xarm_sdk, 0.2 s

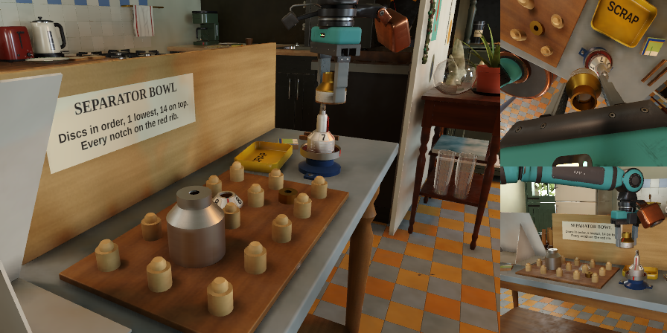R 350 -511 175, 0 0 -100, 48 -88 0, 56. Camera 334 259 306, 21 -91 -35, -98 -22 -1
arm.set_servo_cartesian([350.4, -510.8, 175.4, 179.8, -0.1, 28.6])
arm.set_gripper_position(431)

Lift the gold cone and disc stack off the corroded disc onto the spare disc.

arm.set_servo_cartesian([338.4, -480.1, 141.3, 179.8, 0.0, 9.6])
arm.set_gripper_position(355)
